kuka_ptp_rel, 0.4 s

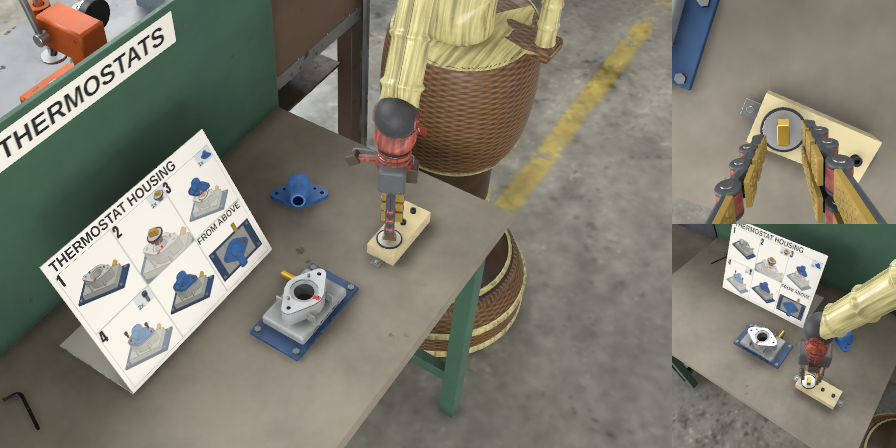R joints -17 22 29 96 0 32 -101, 553 159 86, 0 0 -100, -89 -46 0, 34. Torso joints 269. Camera 1595 790 1405, -54 -40 -74, -59 81 -1

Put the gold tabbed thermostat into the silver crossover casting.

PTP_REL {A1 0.06, A2 0.61, A3 0.20, A4 -0.35, A5 -0.06, A6 -0.39, A7 0.24}
GRIP(22.9)
